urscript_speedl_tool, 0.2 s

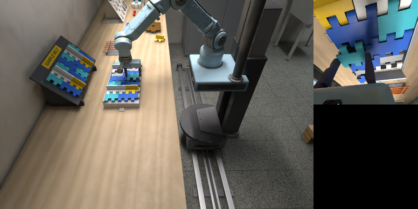R -168 660 951, 0 100 0, -100 0 -1, 64. Base. Camera 738, -1 68 73, 100 1 0

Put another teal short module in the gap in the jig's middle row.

speedl(in_tool([-0.002, -0.001, 0.022, 0.00, 0.00, 0.00]), a=5)
rq_move(48)
set_base([0.000, 0.000, 0.00])
